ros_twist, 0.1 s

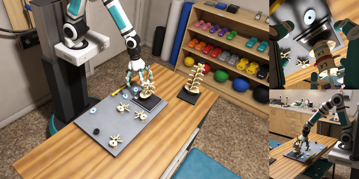R 524 36 142, 28 -3 -96, 96 -8 28, 129, tips 0 -72 147, 68 -22 147, 42 59 146, -42 59 146, -68 -22 147. Base. Camera 943 -790 921, -35 65 -68, 84 54 8

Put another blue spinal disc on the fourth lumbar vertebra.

twist: {linear: {x: -0.114, y: -0.002, z: 0.052}, angular: {x: 0.03, y: 0.03, z: 0.17}}
gripper: {position: 0.129}
thumb: {thumb_x: 0.000, thumb_y: 0.000, thumb_z: 0.000}
index: {index_x: 0.000, index_y: 0.000, index_z: 0.000}
middle: {middle_x: 0.000, middle_y: 0.000, middle_z: 0.000}
ring: {ring_x: 0.000, ring_y: 0.000, ring_z: 0.000}
little: {little_x: 0.000, little_y: 0.000, little_z: 0.000}
cmd_vel: {linear: {x: 0.000, y: 0.000}, angular: {z: 0.00}}
